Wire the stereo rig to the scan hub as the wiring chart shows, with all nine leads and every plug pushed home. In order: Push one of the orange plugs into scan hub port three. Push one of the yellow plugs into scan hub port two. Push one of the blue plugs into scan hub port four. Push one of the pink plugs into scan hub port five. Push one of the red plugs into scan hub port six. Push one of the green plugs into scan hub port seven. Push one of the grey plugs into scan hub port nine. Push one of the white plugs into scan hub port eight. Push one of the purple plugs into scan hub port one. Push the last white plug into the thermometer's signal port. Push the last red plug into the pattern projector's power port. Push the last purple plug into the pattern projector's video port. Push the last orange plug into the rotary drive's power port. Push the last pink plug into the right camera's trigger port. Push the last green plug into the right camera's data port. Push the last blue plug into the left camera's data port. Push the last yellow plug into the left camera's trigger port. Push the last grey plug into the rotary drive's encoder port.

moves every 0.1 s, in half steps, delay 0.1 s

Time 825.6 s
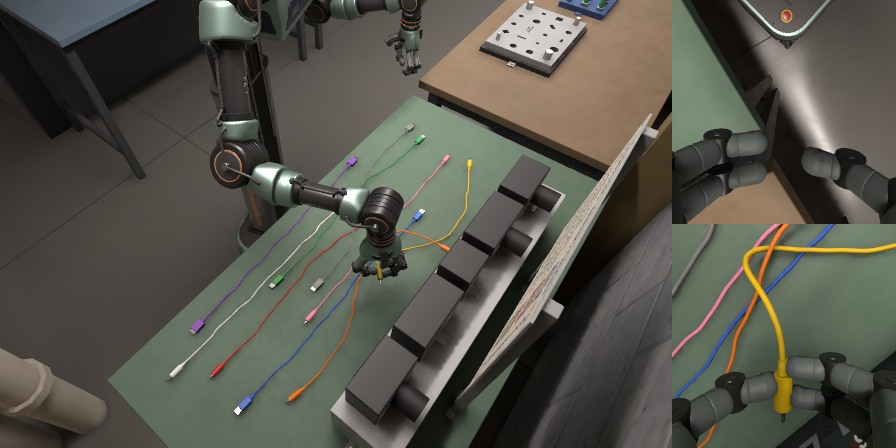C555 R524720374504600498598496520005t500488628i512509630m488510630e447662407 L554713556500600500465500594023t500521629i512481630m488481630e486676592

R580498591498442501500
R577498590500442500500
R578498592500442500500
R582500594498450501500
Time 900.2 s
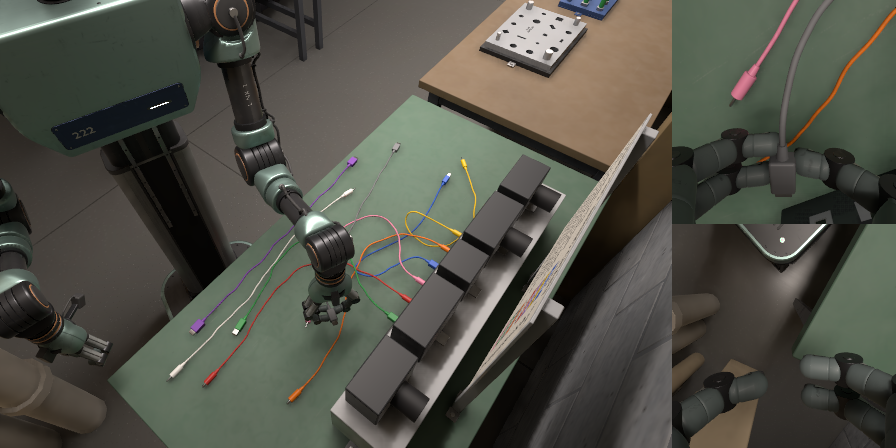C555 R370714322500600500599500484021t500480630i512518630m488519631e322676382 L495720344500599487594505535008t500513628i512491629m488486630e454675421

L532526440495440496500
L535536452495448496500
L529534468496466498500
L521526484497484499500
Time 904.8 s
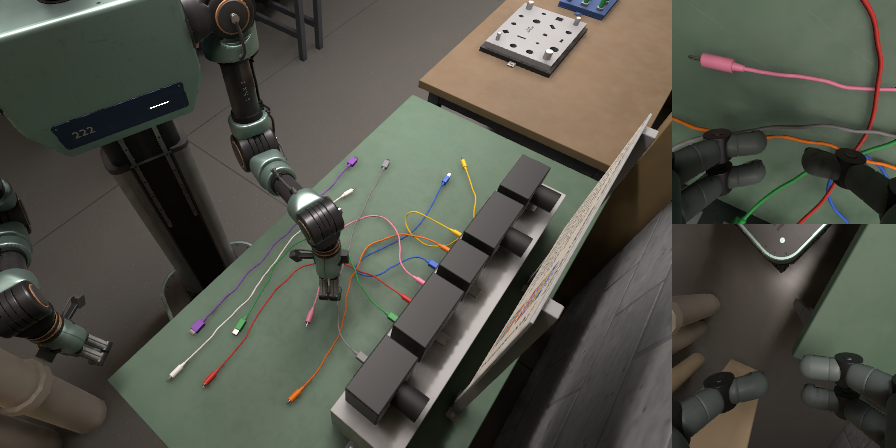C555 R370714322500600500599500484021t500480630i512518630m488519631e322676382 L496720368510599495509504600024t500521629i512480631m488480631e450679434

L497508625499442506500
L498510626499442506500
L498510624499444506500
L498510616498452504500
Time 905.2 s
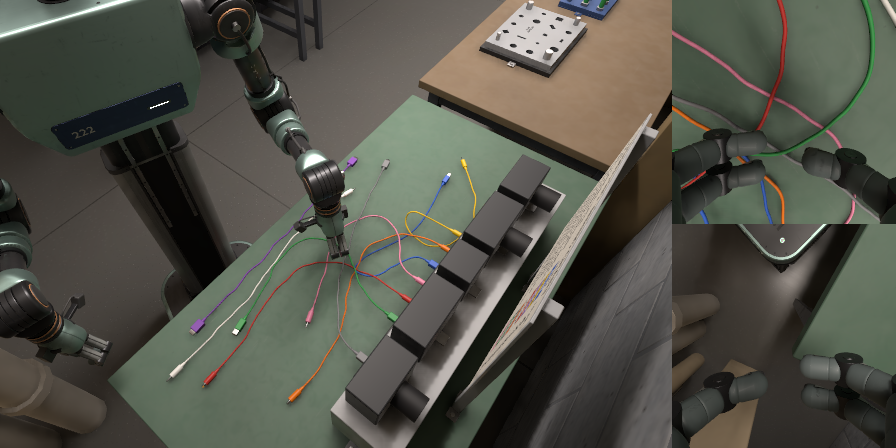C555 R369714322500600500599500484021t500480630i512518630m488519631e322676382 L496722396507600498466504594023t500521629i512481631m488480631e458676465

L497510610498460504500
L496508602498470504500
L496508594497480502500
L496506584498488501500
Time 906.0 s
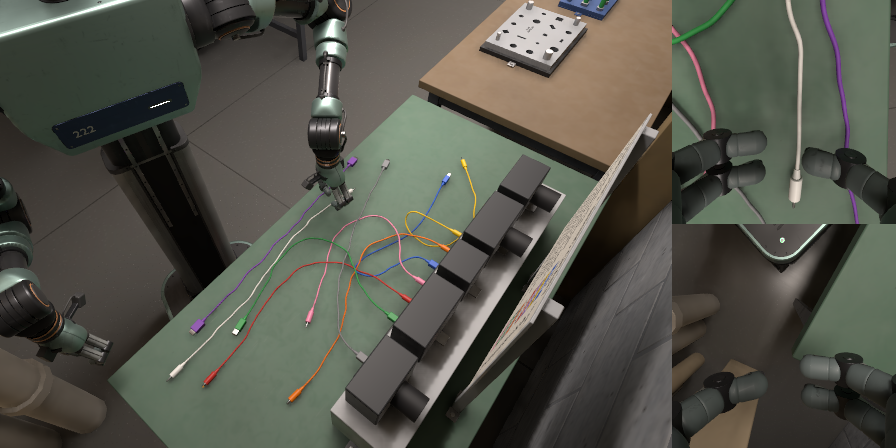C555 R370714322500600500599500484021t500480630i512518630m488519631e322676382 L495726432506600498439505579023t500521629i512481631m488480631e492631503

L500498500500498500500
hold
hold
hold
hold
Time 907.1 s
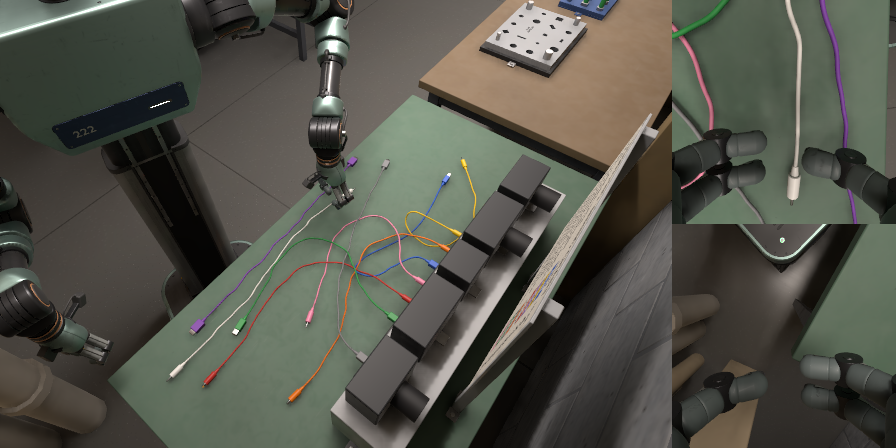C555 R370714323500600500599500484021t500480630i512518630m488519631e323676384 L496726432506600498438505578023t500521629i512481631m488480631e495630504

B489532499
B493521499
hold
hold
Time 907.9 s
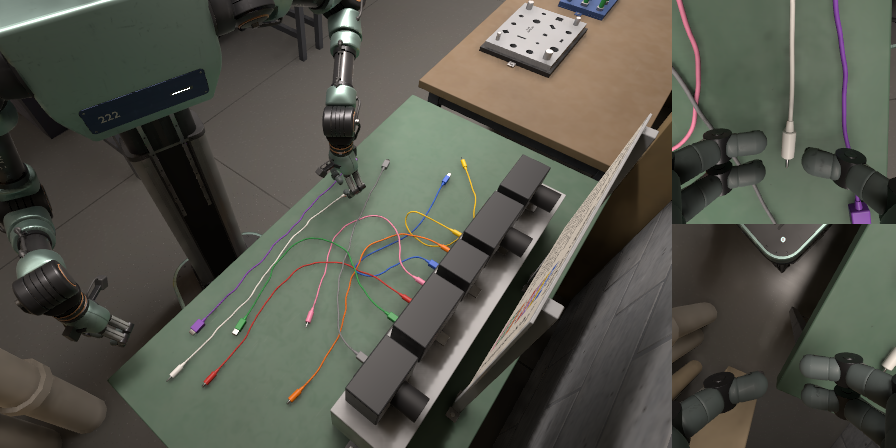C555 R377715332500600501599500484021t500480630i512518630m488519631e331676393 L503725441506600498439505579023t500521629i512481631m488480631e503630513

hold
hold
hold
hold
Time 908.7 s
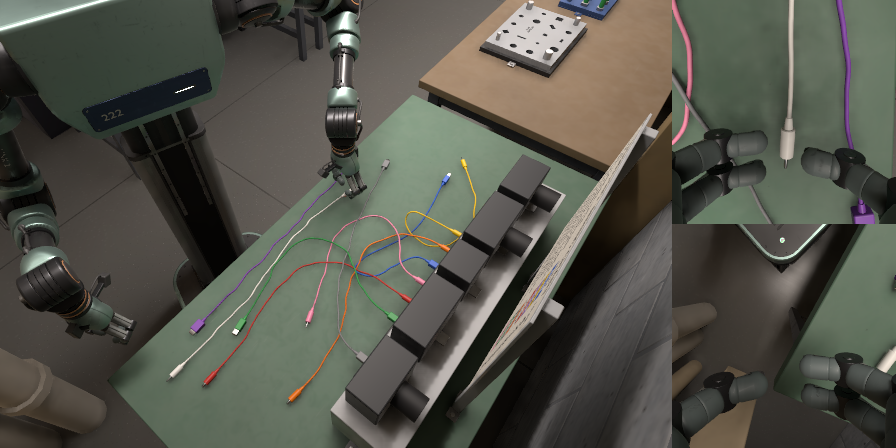C555 R379714333500600500599500484021t500480630i512518630m488519631e331676393 L504728442505600498438505579022t500520629i512481630m488481630e498634514

L494536499t500501501i500499501m500500501
L496522501
L498510501
L500504500
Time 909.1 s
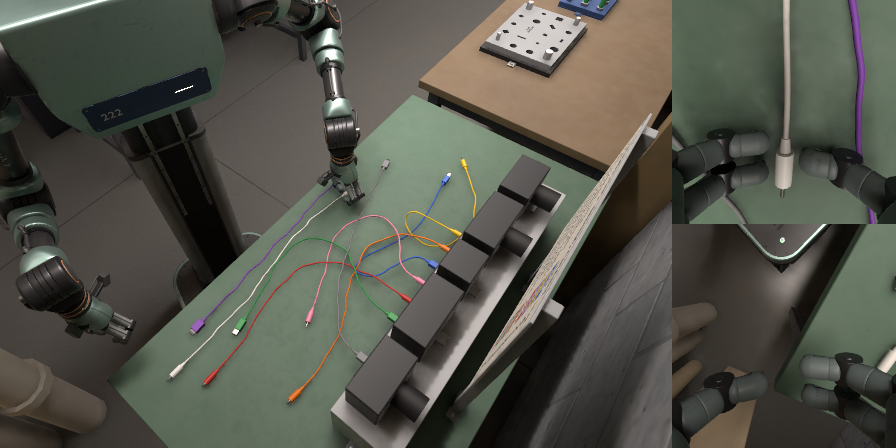C555 R378714333500600500599500484021t500480630i512518630m488519631e331676393 L503736442505600498439505579020t500519629i512482631m488482631e486645514

hold
hold
L501500502t500496501i500505500m500506500
hold
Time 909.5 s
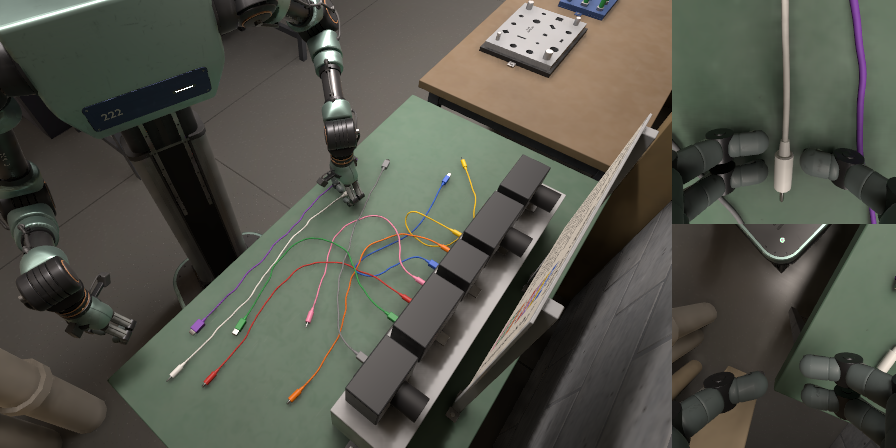C555 R378714333500600500599500484021t500480630i512518630m488519631e331676393 L503736442505600498439505579021t500519629i512482631m488482631e486646514

L501500502t500496501i500505500
L501502502t500497501i500505500m500506500
L501502502i500505500m500506500
Lt500502501i500505500m500500499
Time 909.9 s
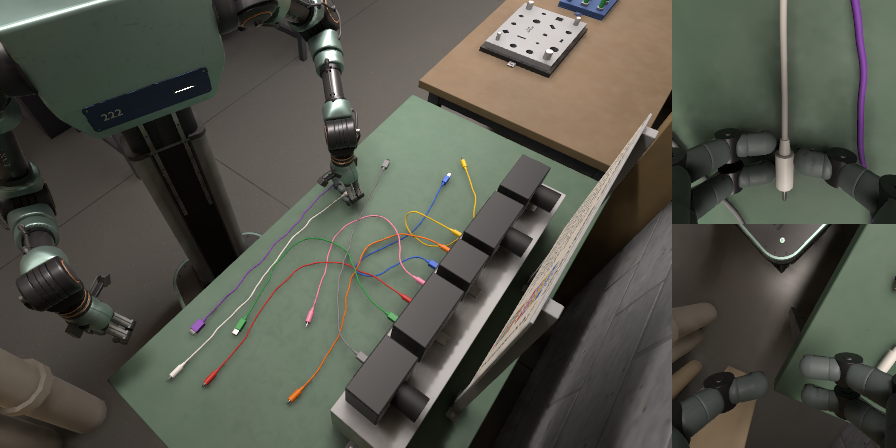C555 R379714333500600500599500484021t500480630i512518630m488519631e331676393 L503736442505600498439505579010t500515629i512487631m488488631e486645514

Li500502500m500499499
L501502502t500496498i500504498m500506497
Lt500489494i500507495m500511494
Lt500485491i500510493m500513493
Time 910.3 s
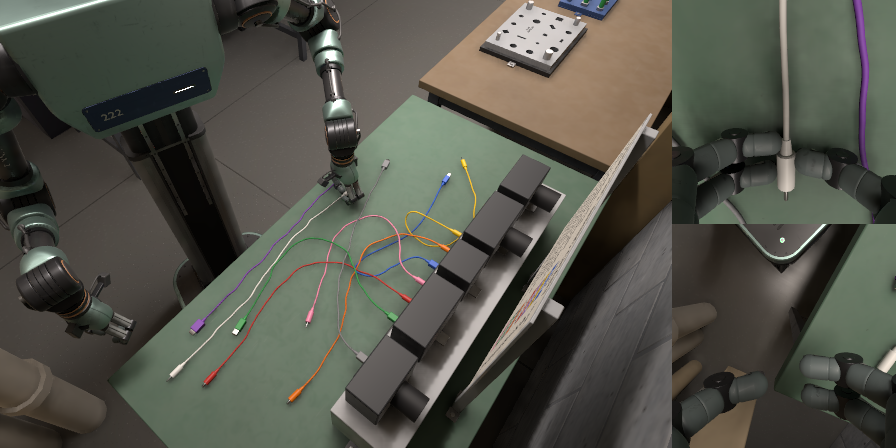C555 R379714333500600500599500484021t500480630i512518630m488519631e331676393 L504736442505600498439505579008t500515629i512491631m488489631e486645514

Li500511493m500513493
Li500511494
Lt500487493
hold
L500496500
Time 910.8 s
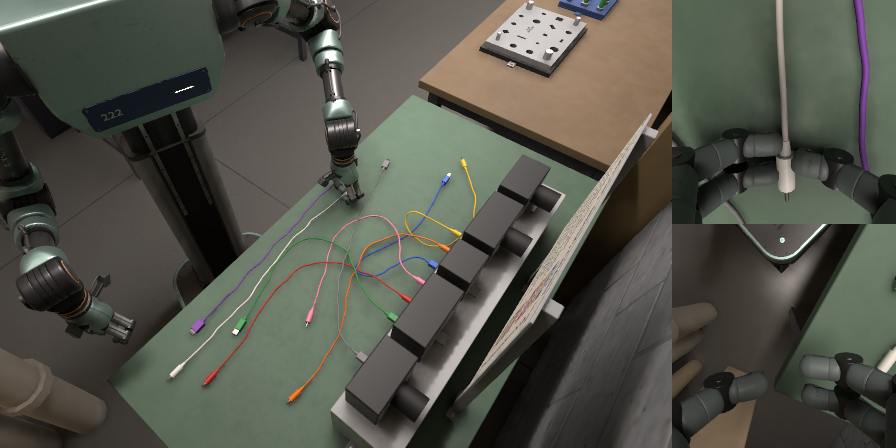C555 R379714333500600500599500484021t500480630i512518630m488519631e331676393 L504736442505600498439505579005t500513628i512491630m488490630e486645514

L500484500500502500500
L498468494500504500500
L498454465500512500500
L501448432500522500500
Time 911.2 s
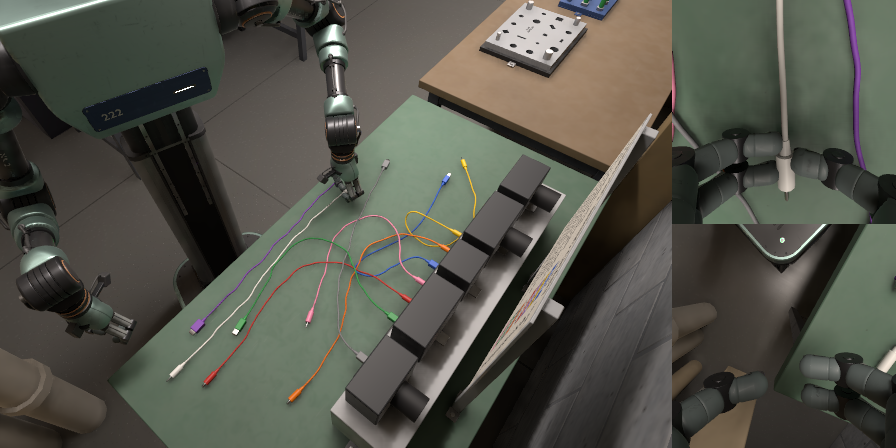C555 R379714333500600500599500484021t500480630i512518630m488519631e331676393 L504731441505600498441505581005t500513628i512491630m488490631e490642515

L501462415500532500500
L500480403500540500500
L500488396502546499500
L499490387502552499500
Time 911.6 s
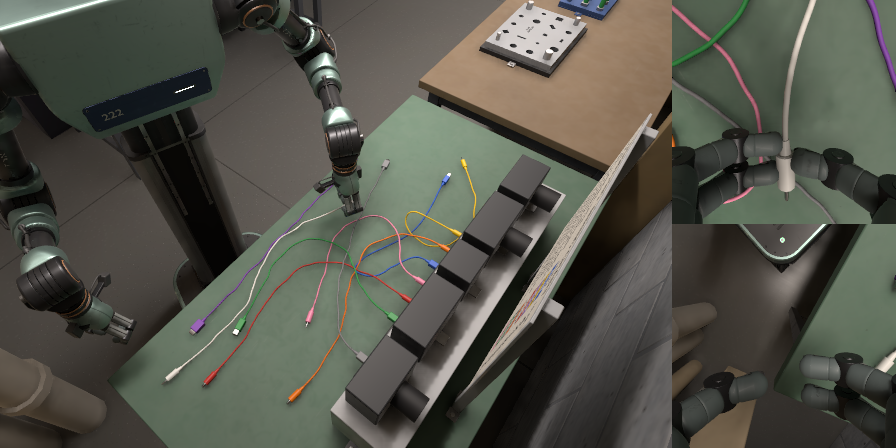C555 R379714333500600500599500484021t500480630i512518630m488519631e331676393 L504725421504600497464505593005t500513628i512491630m488490631e482659503

L498490379502556499500
L499490380501558497500
L500490382501558497500
L502490384501558497500
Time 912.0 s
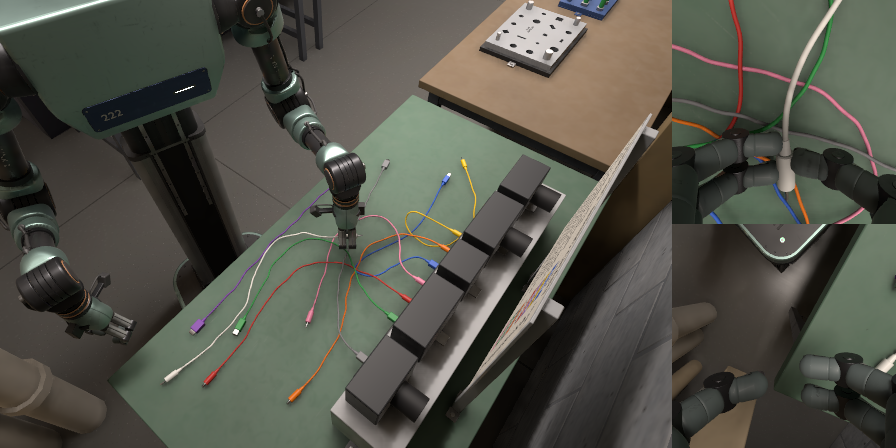C555 R379714333500600500599500484021t500480630i512518630m488519631e331676394 L504723395503600496506504600005t500513628i512491630m488490631e467677471

L500488382501558497500
L499488380501558497500
L501492379499554498500
L504494380499548498500
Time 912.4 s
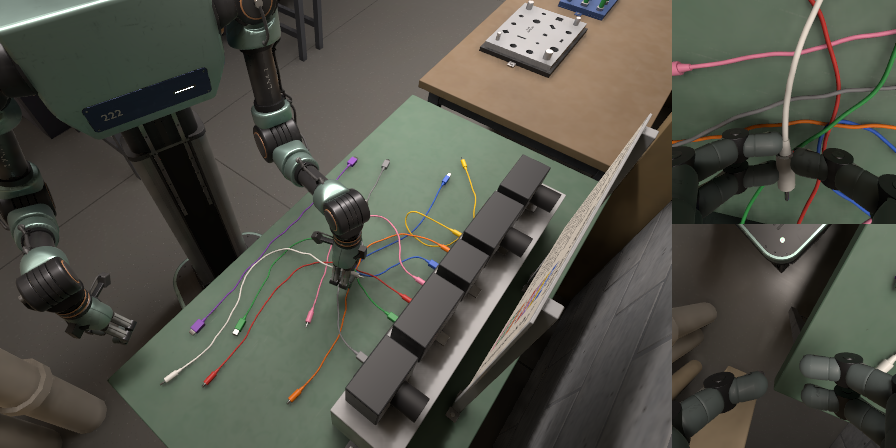C555 R379714333500600500599500484021t500480630i512518630m488519631e331676394 L504721368502600496548503588005t500513628i512491630m488490631e463678441

L512506388499538498500
L528528405499526498500
L533538435499514498500
L527532465
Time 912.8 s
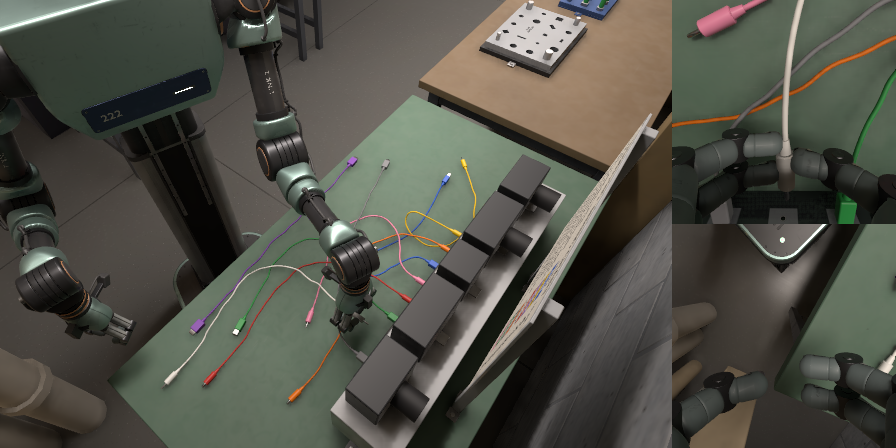C555 R378714333500600500599500484021t500480630i512518630m488519631e331676394 L508725344502600496569502573005t500513628i512491630m488490631e468669419

L518522488497500499500
hold
hold
L499498503
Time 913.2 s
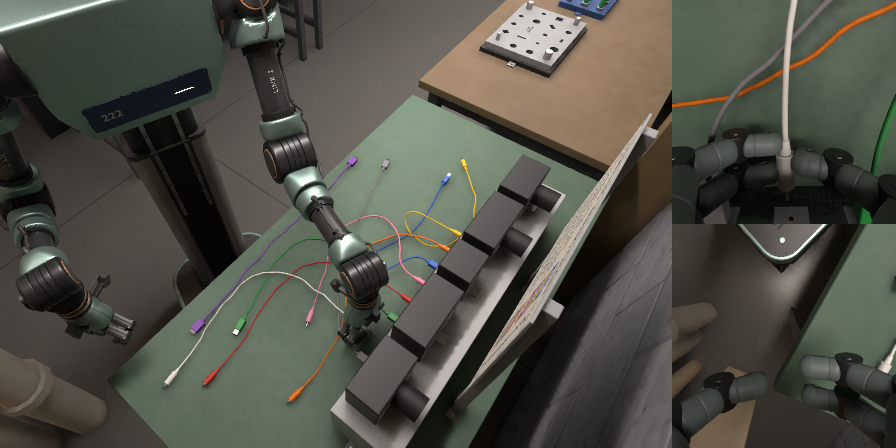C555 R379714333500600500599500484021t500480630i512518630m488519631e331676394 L511729341502600495570502572005t500513628i512491630m488490631e472666414

hold
L504498499
L512498497
L517498493
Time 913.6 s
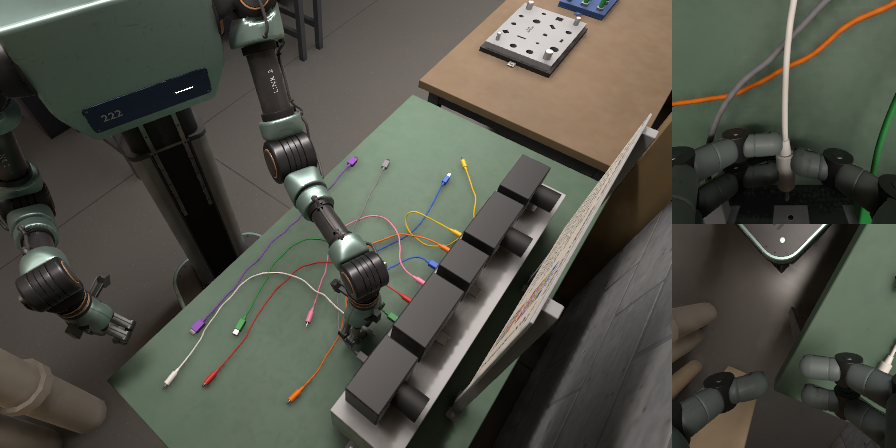C555 R378714333500600500599500484021t500480630i512518630m488519631e331676394 L512729341502600495569502572005t500513628i512491630m488490631e473666414

L516498492
L513498494
L512496492
L512496492
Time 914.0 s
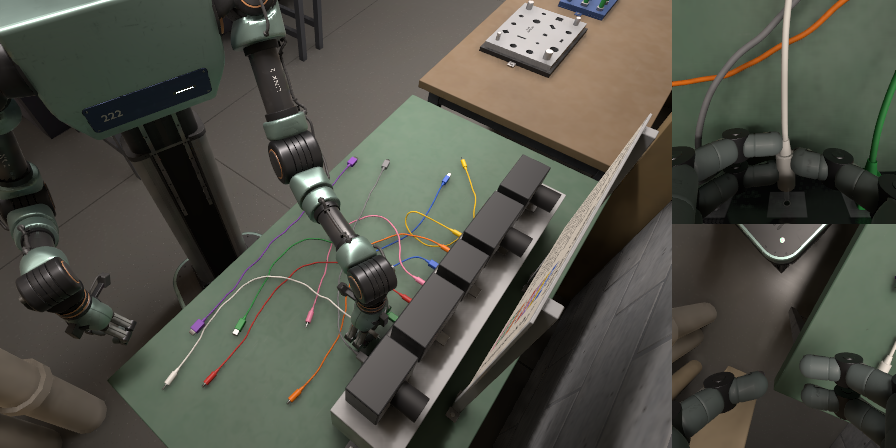C555 R379714333500600500599500484021t500480630i512518630m488519631e331676394 L515729339502600495569502572005t500513628i512491630m488490631e476663412

L512498492
L515496490
L518494488
L519492485
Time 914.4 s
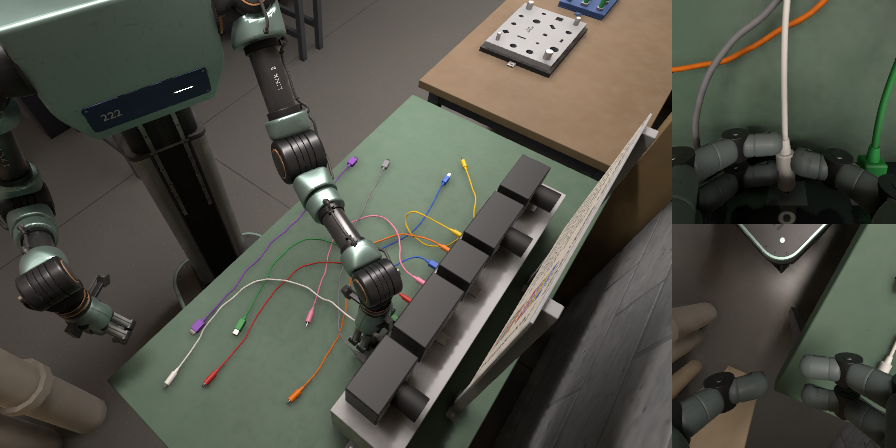C555 R378714333500600500599500484021t500480630i512518630m488519631e331676394 L517729337502600495569502572005t500513628i512491630m488490631e478661409

L522490483
L525490483
L522492486
L518492488
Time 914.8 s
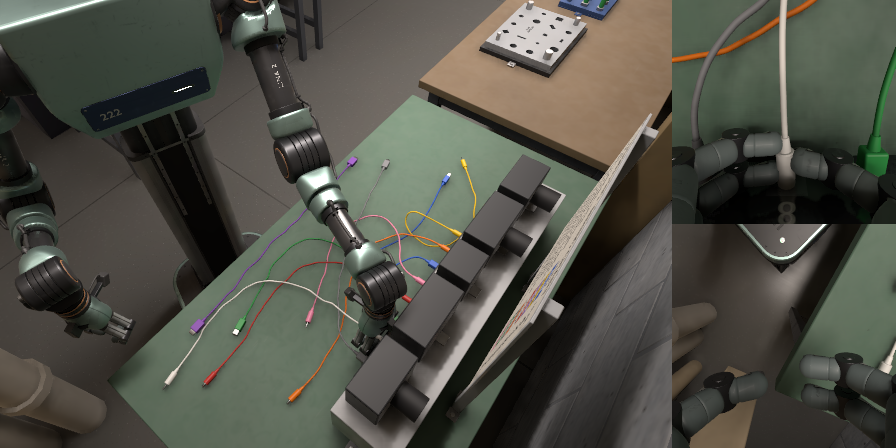C555 R378714334500600500599500484021t500480630i512518630m488519631e331676394 L518729336501600496569502572005t500513628i512491630m488491631e480658407

L512494492
L507496496
L503498501497502499500
L501498502
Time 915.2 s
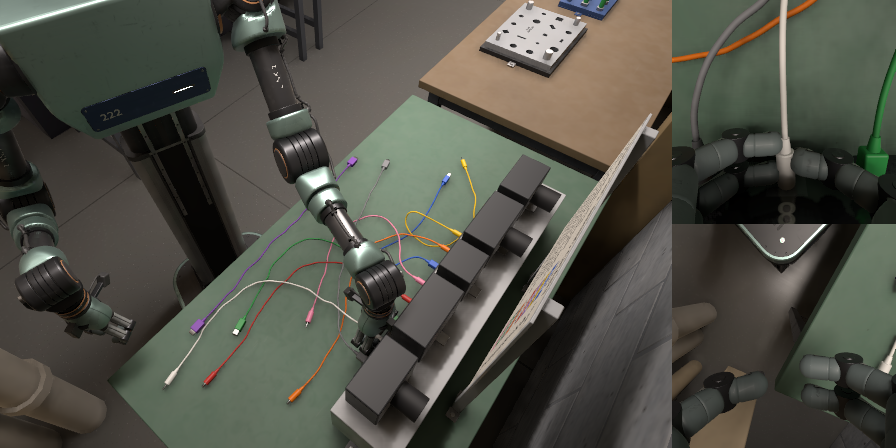C555 R378714333500600500599500484021t500480630i512518630m488519631e331676393 L518729336502600495569502572005t500513628i512491630m488491631e480659408

hold
L502498499500500500500
hold
hold
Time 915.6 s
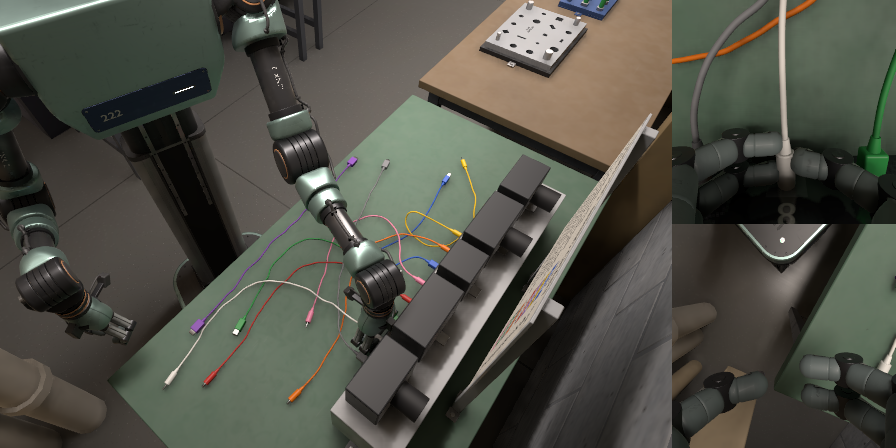C555 R378714333500600500599500484021t500480630i512518630m488519631e331676393 L518729336502600495570503572005t500513628i512491630m488491631e479660409

Lt500488493i500510494m500512493
L501498502t500495497i500503498m500504497
Lt500503500i500494500m500495499
L499496503t500506502i500492501m500492500
L494486506t500506501i500491500m500492500
L484476513500496500500i500495500m500495500
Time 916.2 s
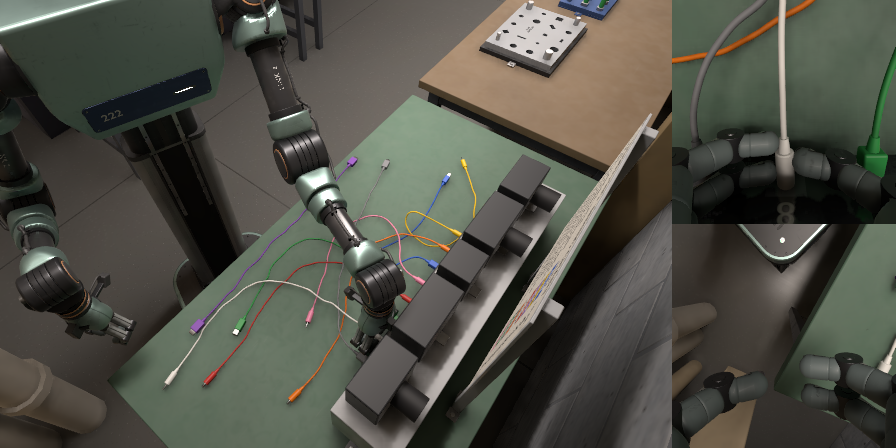C555 R379714333500600500599500484021t500480630i512518630m488519631e331676394 L518728336502600494570503572012t500515629i512487630m488487630e479660409

L461464531500488500500i500498500m500498500
L442460553500478500500
L445470580501466502500t500499500m500501500
L458482603501454502500t500499500
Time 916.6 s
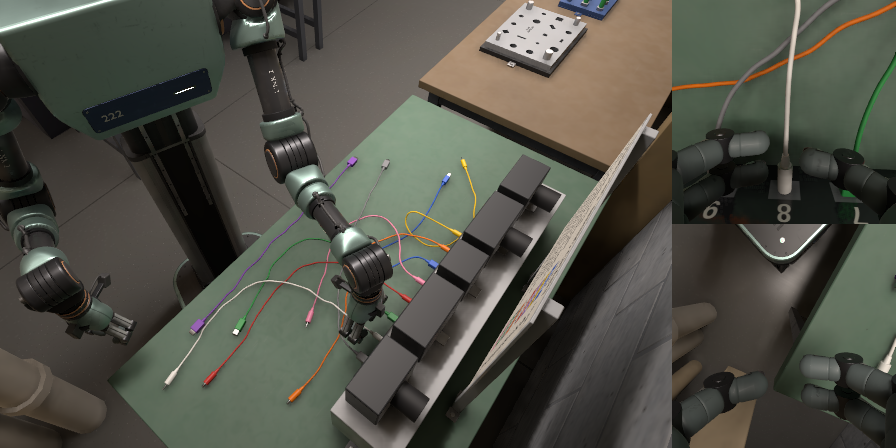C555 R379714333500600500599500484021t500480630i512518630m488519631e331676394 L511722342503600494563503577020t500519629i512482630m488482630e471667416

L473492612501448502500
L488498612499446503500
L493502615499442503500
L493504613501442502500
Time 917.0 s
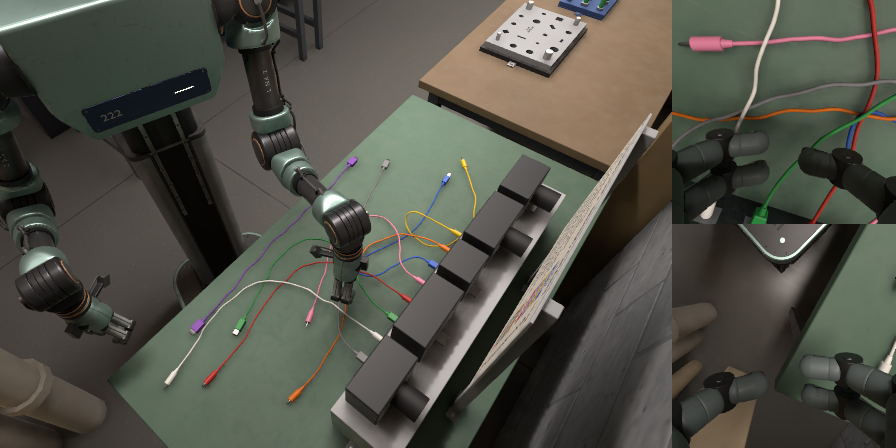C555 R378714333500600500599500484021t500480630i512518630m488519631e331676394 L504719365503600495530504595019t500518629i512482631m488483630e463677436

L492506611501444502500
L492508614501444502500
L494508610498446501500
L494510610498444501500
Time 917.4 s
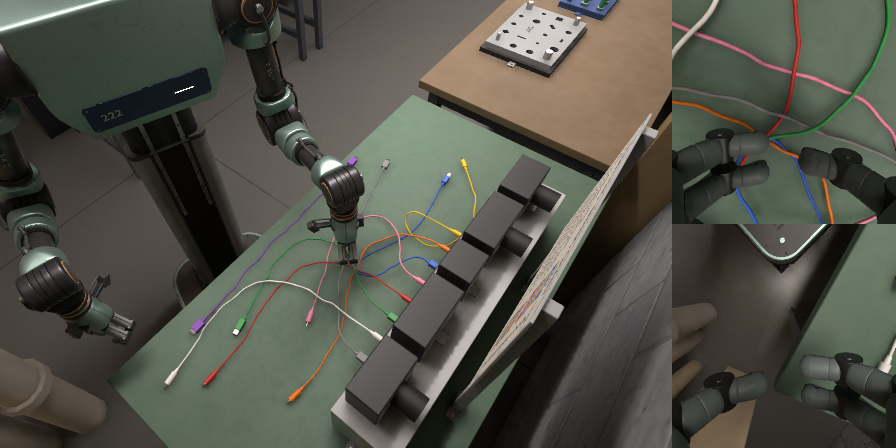C555 R378714333500600500599500484021t500480630i512518630m488519631e331676393 L503721390504600496487504599019t500518629i512482631m488483630e463679460

L492510611499444503500
L493510613501444502500
L494510617500448500500
L492510618498458501500
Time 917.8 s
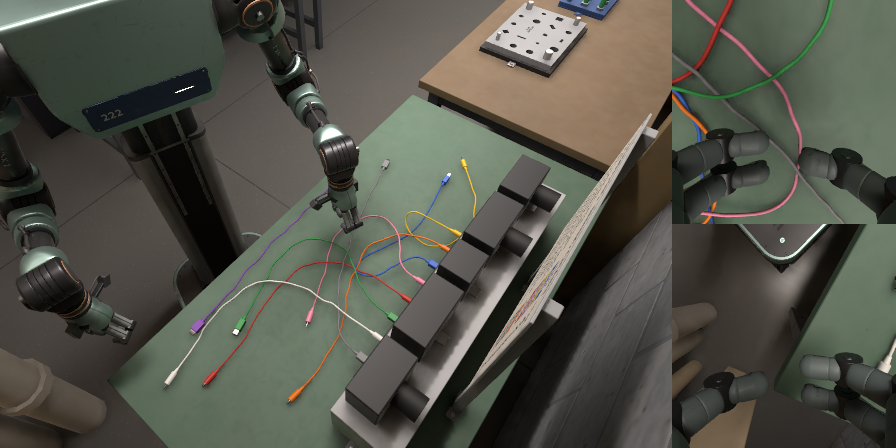C555 R379714333500600500599500484021t500480630i512518630m488519631e331676393 L502723414505600498448505585019t500518629i512482631m488483630e471670490

L491510609498472501500
L492508597500482500500
L493506569
L494502542
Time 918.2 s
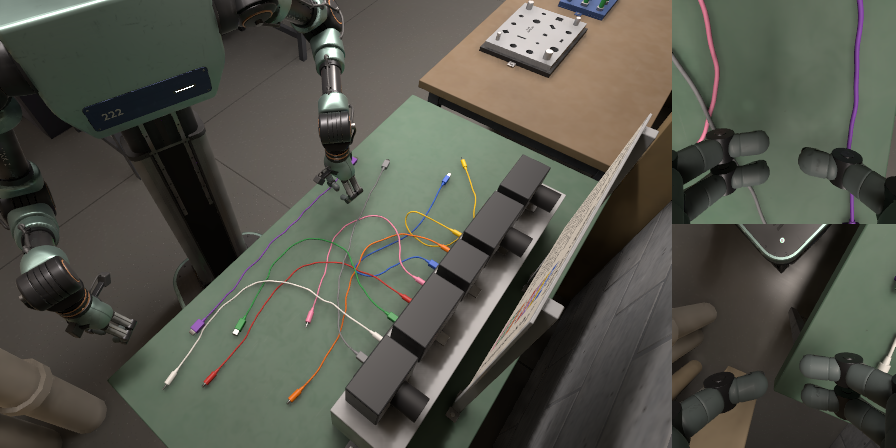C555 R379714334500600500599500484021t500480630i512518630m488519631e331676393 L501725438506600498429506571019t500518629i512482631m488483630e491642514

L497500521
hold
hold
hold
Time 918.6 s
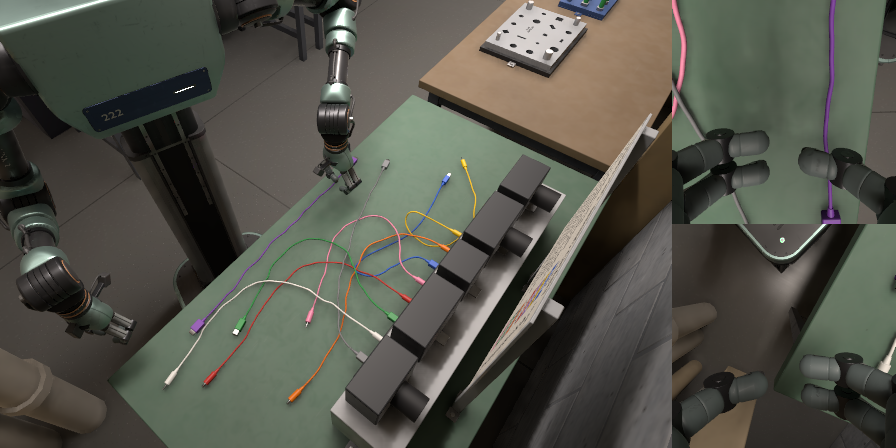C555 R379714333500600500599500484021t500480630i512518630m488519631e331676393 L500726444506600498429505570019t500518629i512482631m488483630e499631516

B499503504
B496512518
B492524535
L504502507498500501500 B490532546
